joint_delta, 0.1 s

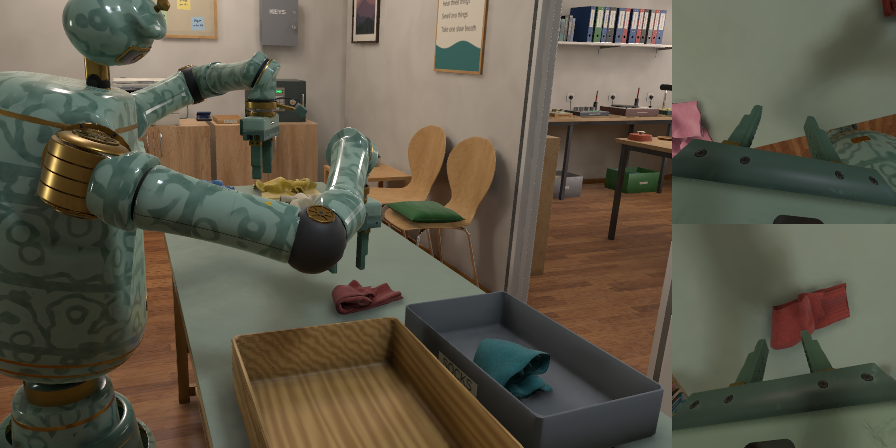R joints 84 23 -67 95 125 -134 19, 518 -93 88, -1 2 -100, 99 12 -1, 47. L joints 123 51 -92 121 148 -118 81, 420 206 211, 1 0 -100, -50 -87 -1, 60. Torso joints 246. Base. Camera 163 -1093 469, 30 91 -28, 95 -31 2

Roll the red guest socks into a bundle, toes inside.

R467517497549443529535500 B500500500
